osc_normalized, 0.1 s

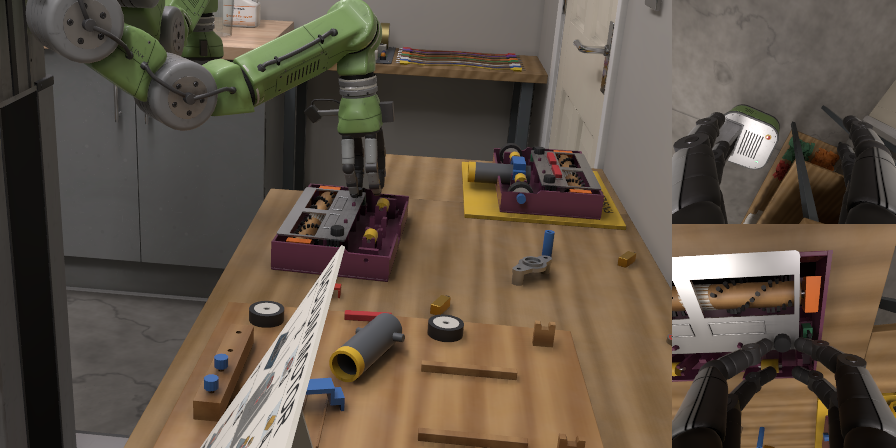R 475 93 66, 14 -1 -99, 8 100 0, 24, tips 18 -20 146, 18 20 146, -18 17 145, -18 -17 146. L 90 529 85, 0 0 -100, 92 39 0, 126, tips 18 74 147, 18 -74 147, -18 -74 147, -18 74 147. Base. Camera 557 -1329 524, -9 93 -35, 99 11 4

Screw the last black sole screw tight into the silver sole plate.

[-0.010, 0.022, 0.000, 0.000, 0.001, 0.339, 0.61, 0.000, 0.000, 0.000, 0.000, 0.000, 0.000, 0.000, 0.009, 0.000, 0.000, 0.000, 0.000, 0.000, 0.000, 0.000, 0.000, 0.000, 0.000, -1.00, 0.000, 0.000, 0.000, 0.000, 0.000, 0.000, 0.000, 0.000, 0.000, 0.000, 0.000, 0.000, 0.000, 0.000, 0.000]
